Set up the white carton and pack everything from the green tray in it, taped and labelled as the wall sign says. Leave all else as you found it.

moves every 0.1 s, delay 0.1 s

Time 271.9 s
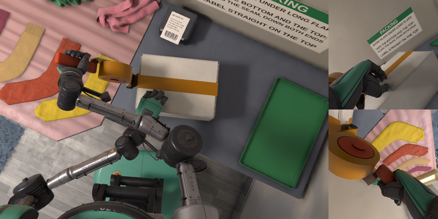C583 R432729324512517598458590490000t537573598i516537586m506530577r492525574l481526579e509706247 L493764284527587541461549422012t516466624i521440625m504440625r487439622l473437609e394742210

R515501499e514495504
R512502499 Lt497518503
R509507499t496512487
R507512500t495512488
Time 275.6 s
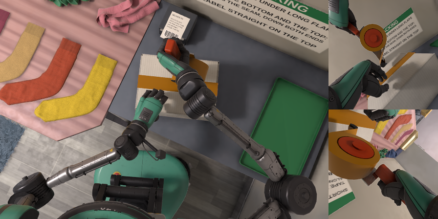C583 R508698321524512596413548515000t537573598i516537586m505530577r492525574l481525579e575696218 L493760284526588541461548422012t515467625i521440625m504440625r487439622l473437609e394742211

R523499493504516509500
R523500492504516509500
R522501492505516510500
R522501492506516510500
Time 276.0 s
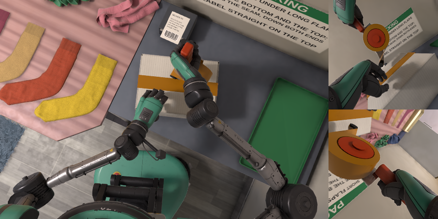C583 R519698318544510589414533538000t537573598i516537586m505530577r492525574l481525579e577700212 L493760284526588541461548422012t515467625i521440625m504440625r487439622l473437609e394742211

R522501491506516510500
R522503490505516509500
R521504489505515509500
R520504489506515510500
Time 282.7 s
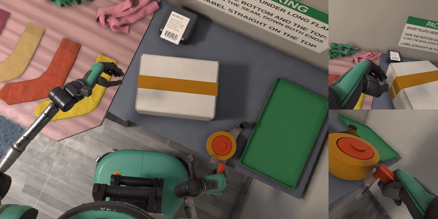C583 R547806219514599510599486497000t537572599i516537586m505530577r492525574l481525579e528729137 L455761306571570496495499400012t515467625i521440625m504440625r487439622l473437609e366728218

Rt500498500i500502501m500501501r500501500l500501500
R500498500t500498500m500502500r499502500l500501500
Rt500499500i501503501m500503500r499502501l500502501
Rt499496503i502503504m500503504r499503504l499503504
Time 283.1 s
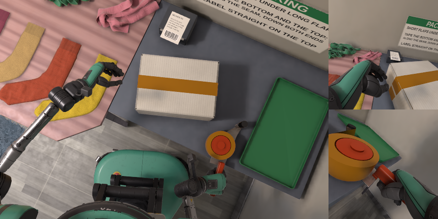C583 R547806219514599510599486497000t538569600i516538587m505531578r492526576l480527581e528729137 L455761306571570496495499400012t515467625i521440625m504440625r487439622l473437609e366728218

Rt493470518i507517526m500523531r497525531l496526523
Rt488453522i508541537m499547542r495549541l494554528
R500499499t487456518i502550531m499547535r497551534l495554520
Rt487470508i499532513m499529516r499533515l498530505
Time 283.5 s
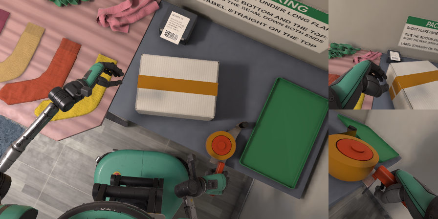C583 R547806219514598510599486497029t529529622i524575624m504571620r487568617l473574611e528729137 L455761306571570496495499400012t515467625i521440625m504440625r487439622l473437609e366728218

Rt490482502i497510501m500511504r500515504l499511499
Rt491490501i499498500m500504502r500506502l500504500
Rt494493501m500504502
Rt496497500m500503501r500502500
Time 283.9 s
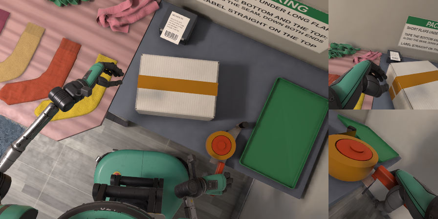C583 R547806219514598510599486497057t517511624i521584625m504583625r487583622l473586610e528729137 L455761306571570496495499400012t515467625i521440625m504440625r487439622l473437609e366728218

R500498500t498497500i500501500m500502500r500502500l500501500
R499487500t499493500i500507500m500507500r500507500l500505499
R499474500t499487500i500512500m500512500r500512500l500509497
R500468500t500484500i500516500m500517500r500516500l500513494
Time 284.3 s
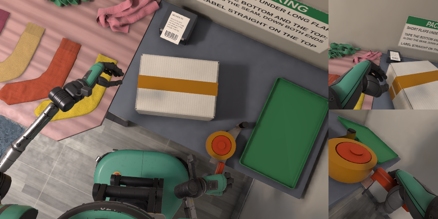C583 R546802219514598510599486497067t515506625i521588626m504588625r487588622l473590609e528728136 L455761306571570496495499400012t515467625i521440625m504440625r487439622l473437609e366728218

R500468500t500483498i500517498m500518499r500517499l499515493e505492493
R500468500t500484495i500516494m500518496r500518496l500514492
R500468500500500499500t500486494i500510495m500514495r500513495
R496469501502500495500t500490495i500506496r500509495l500507495 L500500500
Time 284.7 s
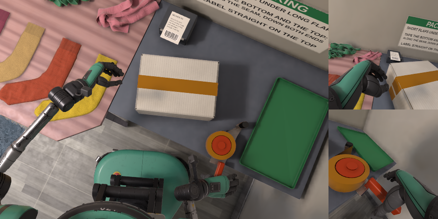C583 R546786219515598510599486497096t515483621i521608623m504612622r487612619l472608600e529724132 L455761306571570496495499400012t515467625i521440625m504440625r487439622l473437609e366728218

R491470502504500490500t500495497i500505497l499505496
R483469510505501488500i500505497m500501499r500502499e493508507
R476468520506502488500i500505496
R476471531504504493500
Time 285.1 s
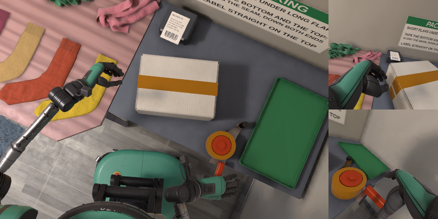C583 R540773223530594517595471494096t515479618i521611622m504616620r487616616l471613596e526727135 L455761306571570496495499400012t515467625i521440625m504440625r487439622l473437609e366727218

R482475540502505499500i500504497
R498480545499505506500i500503498
R514485546497506511500e485528555
R529491541495506514500e493522556
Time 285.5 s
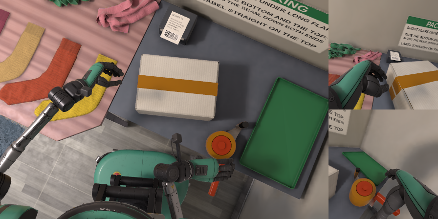C583 R539764241525596513596477487096t515479618i521615619m504616620r487616616l471613596e517740155 L454761306571570496495499400012t515467625i521440625m504440625r487439622l473437609e366728218

R536495533495505515500e499516551
R526497519497503510500
hold
hold
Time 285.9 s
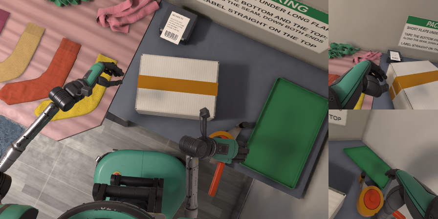C583 R548763250511599507598490483096t515479618i521615619m504616620r487616616l471613596e516745169 L455761306571571496495499400012t515467625i521440625m504440625r487439622l473437609e366728218

R499499499501500499500
R500501500
R501506500
R500511500
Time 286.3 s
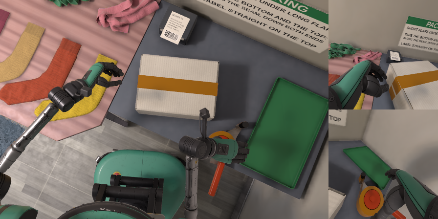C583 R548764250512599508598490483096t515479618i521615619m504616620r487616616l471613596e516744168 L455761306571570496495499400012t515467625i521440625m504440625r487439622l473437609e366728218

R500514500
R500514499
R500513499
R500513500
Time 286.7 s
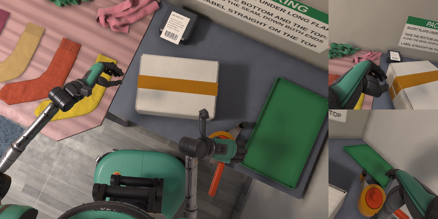C583 R548770250512599508598490483096t515479618i521615619m504616620r487616616l471613596e516744167 L455761306571570496495499400012t515467625i521440625m504440625r487439622l473437609e366728218

R500514500
R500514500
R500513500
R500513500
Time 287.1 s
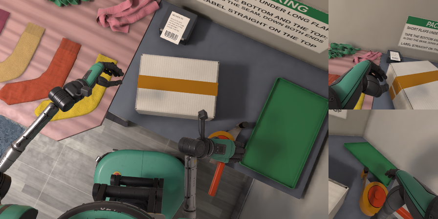C583 R548776250512599508598490483096t515479618i521615619m504616620r487616616l471613596e515744166 L455761306571570496495499400012t515467625i521440625m504440625r487439622l473437609e366728218

R500513499
R500513499e504499498
R500514500e511499499
R500515501e517499499
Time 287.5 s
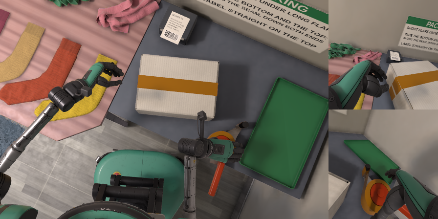C583 R548781250512599508598489483096t515479618i521615619m504616620r487616616l471613596e517744165 L455761306571570496495499400012t515467625i521440625m504440625r487439622l473437609e366728218

R500516500e519499500
R501517500e519499500
R500518500e518499501
R500516500e517498502
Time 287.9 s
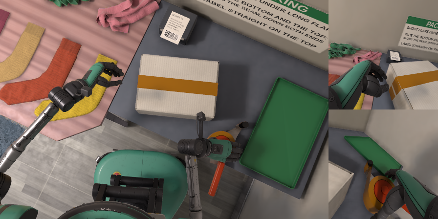C583 R548789250512599508598489483096t515479618i521615619m504616620r487616616l471613596e525743165 L455761306571570496495499400012t515467625i521440625m504440625r487439622l473437609e366728218

R500510500e510499502
hold
hold
hold
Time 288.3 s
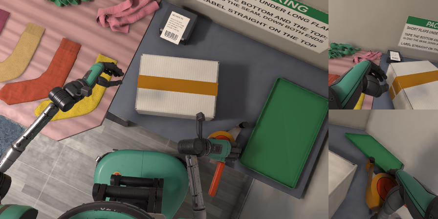C583 R548792250512599508598490483096t515479618i521615618m504616620r487616616l471613596e527743165 L455761306571570496495499400012t515467625i521440625m504440625r487439622l473437609e366728218

Rt500503502i500497502m500497502r500498502l500497503e504499500
Rt500505503i500500501m500495503r500496503l500494504
Ri499500500m500495503r500495503e506499501
Rt500506503i500500499m500495503r500494503l501495503
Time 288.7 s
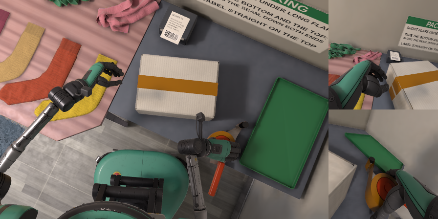C583 R548792250512599508598490483096t515482620i521616619m504611623r487613619l472607600e529742165 L455761306571570496495499400012t515467625i521440625m504440625r487439622l473437609e366728218

Rt500505503i500499500m500495503r500494503l500496503
Rt500500499m500495502r500495502
Rt500510502i500494503m500497500r500499500l500499501
Rt500523504i499488504m500494500r501498501
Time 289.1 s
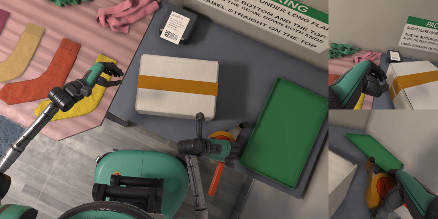C583 R548791250512599508598489483096t515483621i521616618m504609625r487608621l472604602e529742166 L454761306571570496495499400012t515467625i521440625m504440625r487439622l473437609e366728218

R500497500t500531504i499485505m500492500r500497501
R500492499i499486504m500490501
R500483500t499523503m500489501r500494502
R500476500
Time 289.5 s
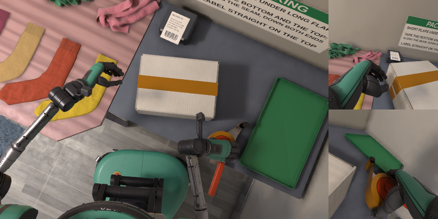C583 R548788250512599508598490483096t516493623i521611620m504608624r487607621l472605602e529742165 L455761306571570496495499400012t515467625i521440625m504440625r487439622l473437609e366728218

R500474500i500487504m501489501r501497501
R500474500t498523502i500488504r501497501
R500482500
hold
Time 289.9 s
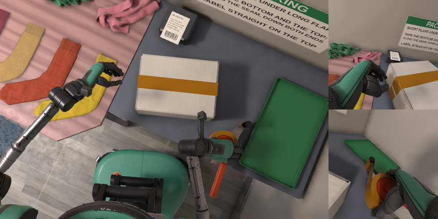C583 R548779250512599508598490483096t516493623i521611620m504608624r487607621l472605602e530742166 L455761306571570496495499400012t515467625i521440625m504440625r487439622l473437609e366728218

Rr501494501
hold
R501499502499499500500t497521502i499486505
R512499511499492500500
R523498521499485499500t496520502m501487502r502495502e524495505
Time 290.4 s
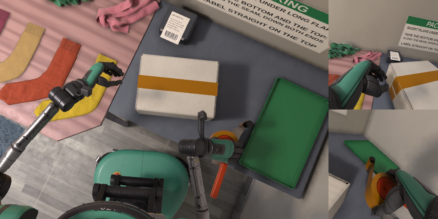C583 R548779250512599508598490483096t516494624i521613619m504610624r487608621l472605602e530742166 L455761306571570496495499400012t515467625i521440625m504440625r487439622l473437609e366728218

R527497528500482499500e528494508
R524497531500482499500e525494511
R520496534500482500500i499484505r501493502e522495514
R516495537500481500500e520495517
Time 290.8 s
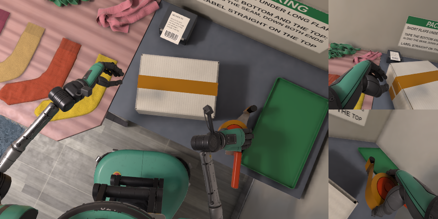C583 R559779263510599510599489510096t515493624i521613620m504609624r487608621l472605602e542740171 L455761306571571496495499400012t515467625i521440625m504440625r487439622l473437609e366728218

R512494539500481499500e518495520
R509494541500482499500e517494523
R507493542500482499500
R505493543500481500500
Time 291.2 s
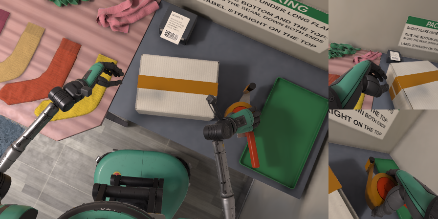C583 R564778280508599512592488537096t515493624i521612620m504609624r487608621l472605602e549737181 L455761306571571496495499400012t515467625i521440625m504440625r487439622l473437609e366727218

R502494543500481500500
R500494544500482499500
R499493544500482499500
R497493543501481500500
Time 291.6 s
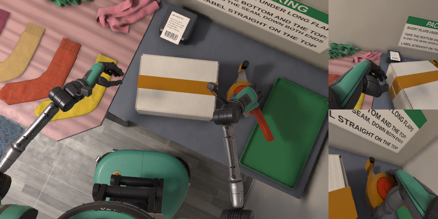C583 R565776298505599512579488560096t515493624i522612620m504609624r487608621l472605602e553735193 L455761306571571496495499400012t515467625i521440625m504440625r487439622l473437609e366728218

R495494541501481500500
R495495539501481500500t497520502r502493502
R494496537500481500500
R494497535500482499500
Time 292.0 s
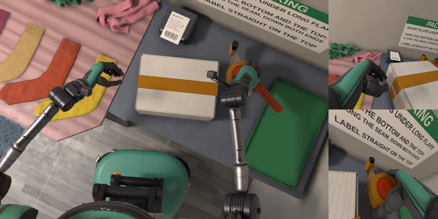C583 R563775315501599513559489580096t515493624i522612620m504609624r487608621l472605602e554730205 L455761306571571496495499400012t515467625i521440625m504440625r487439622l473437609e366728218

R493499533501482499500
R493500529501481500500
R494501525500481500500
R495502521501482500500
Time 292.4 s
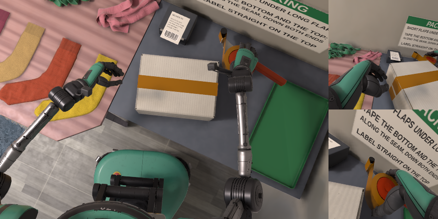C583 R561775329498599513535489593096t515493624i522612620m504609624r487608621l472605602e554725216 L455761306571571496495499400012t515467625i521440625m504440625r487439622l473437609e366728218

R496505516501482500500
R497507511501482500500
R498510506501483500500
R499513501501486500500
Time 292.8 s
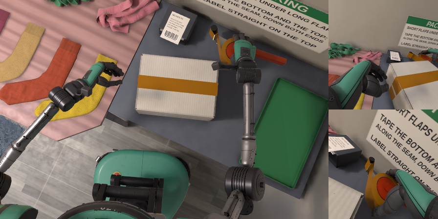C583 R560779335495599512510489599096t515493624i522612620m504609624r487608621l472605602e554721222 L455761306571571496495499400012t515467625i521440625m504440625r487439622l473437609e366728218

R499517499500492500500
R499519500500497500500t496519502r502492502
R499517500
R500513500
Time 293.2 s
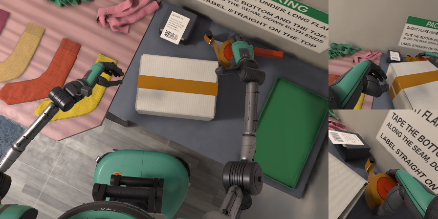C583 R559787335493599511499489599096t515493623i522612620m504609624r487608621l472605602e551720226 L455761306571571496495499400012t515467625i521440625m504440625r487439622l473437609e366728218

R500509500
R500507500
R500504499
hold
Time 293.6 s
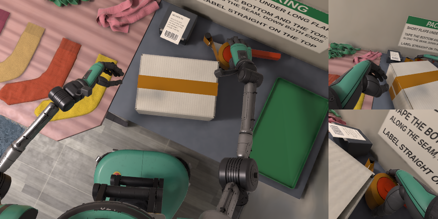C583 R559791335493599511499489599096t515493623i522612620m504609624r487607621l472605602e549720227 L455761306571571496495499400012t515467625i521440625m504440625r487439622l473437609e366728218

hold
hold
R500501500t498513502i499489504m500490501r501494502 Lt500503500i500497500m500497500r500497500l500497500
Rt499505501i499496502m500497501r501498501 Lt500508500i500491500m500491500r500491500l500492500
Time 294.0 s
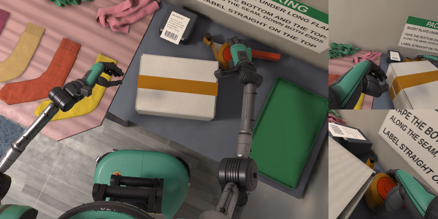C583 R560791335493599512500488599096t515492623i522612620m504609624r487608621l472605602e549720227 L455761306571570496495499400013t515467625i521440625m504439625r487439622l473437609e366727218

R500500500t500499500i500501500m500501500r500501500 Lt500514500i500486500m500487500l500487500
Rt500499500i500501499m500501499r500501499l500502499 Lt500517500i500483500m500484500r500488500l499484500
Rt500499500i500500499m500502498r500501499l500503498 Lt500518499i500482500m500483500r500486500l500482500
R500500500500500500500t499500500i500501498m500502498r500502498l500503498 Lt500518499i500482500m500484500r500480500l500484499
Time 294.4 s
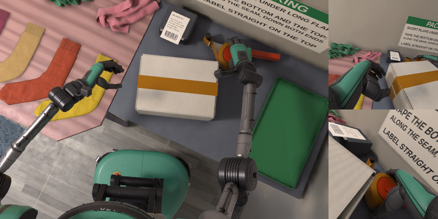C583 R560791335493599512500488599096t515488623i522615618m504611623r487609620l472607601e548720227 L455761306571570496495499400049t515485625i521421625m504421625r487425622l472418610e366728218

Rt500496499i500505496m500505496r501504497l500504497 Lt500518500i500482500m500482500r500483501l501487497
Rt500487494i499512491m500509494r501509494l500507495 Lt500515500m500485500r500482500l500489496
Rt499486493i499509494m500507495r501509494 Li500492500m500490500
Rt500492495i499504497m500503498r500505497l500504497 Lr500493499
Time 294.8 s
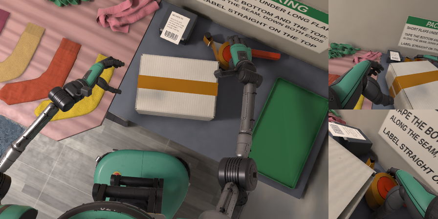C583 R559791335493599512500488599096t515478618i521625611m504619617r488618615l472612597e549720227 L455761306571570496495499400087t515504624i521403625m504402625r487402622l473403606e366728218

Rt500499499i500498502m500498501r500500501l500502498
Ri500496503m500497502
Ri500496504
Ri500496503l499503498
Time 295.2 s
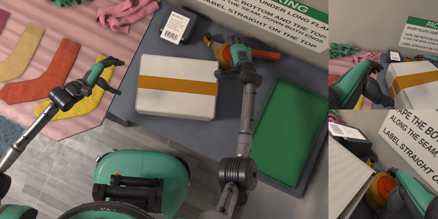C583 R560791335493599512500488599096t515477617i521622614m504617619r488618616l473611597e549720227 L455761306571570496495499400090t514506624i521401625m504401625r487400622l472402606e366728218

Ri500496503
Ri500495503
Rl500501499
R500498500
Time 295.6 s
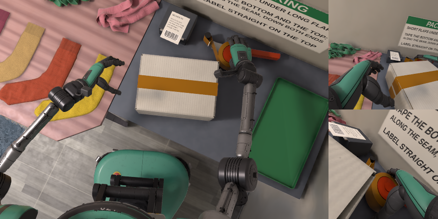C583 R560791335493599512500488599096t515477617i521617617m504617619r488618616l472614595e549720227 L455761306571570496495499400090t514506624i521401625m504401625r487400622l472402606e366728218

R500494500
R500486499
R499479499
R499474500e514498492
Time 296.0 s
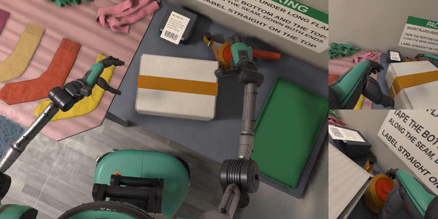C583 R559786335493599512500488599096t515477617i521616618m504617619r488618616l472612597e551720225 L455761306571570496495499400090t514506624i521401625m504401625r487400622l472402606e366728218

R500474500
R500474500
R500476500
R500484500
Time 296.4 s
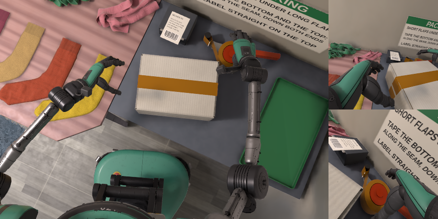C583 R559775335493599512500488599096t515477617i521616618m504617619r488618616l472612597e556719222 L455761306571570496495499400090t514506624i521401625m504401625r487400622l472402606e366728218

R500494500
hold
hold
R509487499502500500500 L505514499
R519474497504500499500 L511528499
